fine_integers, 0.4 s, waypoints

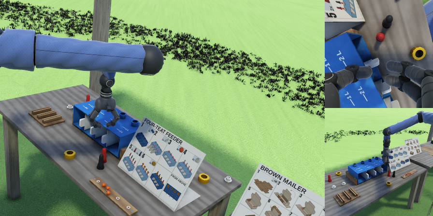R 685 -408 176, 1 0 -100, -59 81 -1, 25, tips 0 -24 159, 15 23 160, -15 23 160. Base. Camera -798 -1081 1093, 88 22 -43, 31 -94 14
68544,-40780,17608,-9681,29786,-59,2487,0,-2444,15868,1517,2290,16026,-1517,2296,16009,0,0,0

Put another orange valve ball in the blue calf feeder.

55676,-47993,15718,-9920,29726,55,2497,0,-2436,15870,1517,2355,16026,-1517,2306,16000,0,0,2
